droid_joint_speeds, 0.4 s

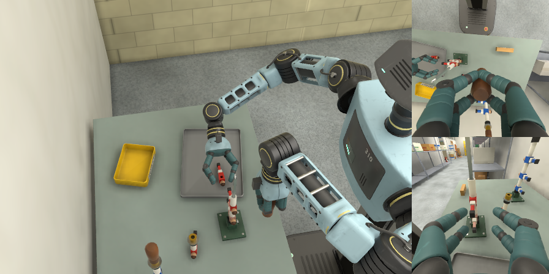R joints 25 57 -46 88 135 -63 -8, 446 -165 154, 4 94 -34, 100 -4 0, 42, tips 18 -29 131, 19 29 131, -19 29 131, -19 -29 131. L joints 133 31 -108 111 -54 84 166, 379 72 395, 0 0 -100, -7 100 0, 0, tips 21 3 127, 19 -8 130, -19 -5 128, -19 6 129. Torso joints 720. Base. Camera 615 596 1403, -9 -60 -80, -99 17 -1

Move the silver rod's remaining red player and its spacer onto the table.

[0.06, -0.17, -0.13, 0.25, -0.25, 0.29, 0.28, 0.62, 0.000, 0.000, 0.000, 0.000, 0.000, 0.000, 0.000, 0.000, 0.000, 0.000, 0.000, 0.000, 0.00, 0.00, 0.00, 0.00, 0.00, 0.00, 0.00, 1.00, 0.000, 0.000, 0.000, 0.000, 0.000, 0.000, 0.000, 0.000, 0.000, 0.000, 0.000, 0.000, 0.000, 0.000, 0.000, 0.000]
